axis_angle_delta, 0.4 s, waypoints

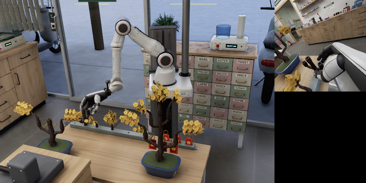R 265 -537 101, 79 -24 -57, -30 -96 0, 45, tips 21 34 176, 34 100 178, 9 99 178, -14 57 94, -30 56 85. Base. Camera 1921 -73 1033, -90 -6 -43, -4 100 -6

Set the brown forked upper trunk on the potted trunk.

position: 2.1 -0.6 -3.4; rotation: -0.06 0.18 -0.98 2.0; gripper: 4.4; thumb: 0.0 0.0 0.0; index: 0.0 0.0 0.0; ring: 0.0 0.0 0.0; little: 0.0 0.0 0.0
base: 0.0 0.0 0.0
